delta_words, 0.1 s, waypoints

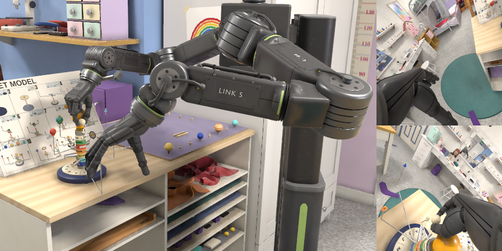R -302 341 1233, -1 100 -1, -56 -1 -83, 7, tips 13 27 104, 13 54 105, 6 38 53, -9 35 47, -18 35 43. L -124 309 777, 0 100 0, 100 0 3, 81, tips 13 10 103, 18 -89 104, 3 -90 105, -11 -90 102, -24 -88 86. Base. Camera 525, 1 27 96, 100 -2 0

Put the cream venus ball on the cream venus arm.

R right 0 close 7t501513496i502488496m500500500r500500500l501499501 L right 0 tipaway 0 B500500500
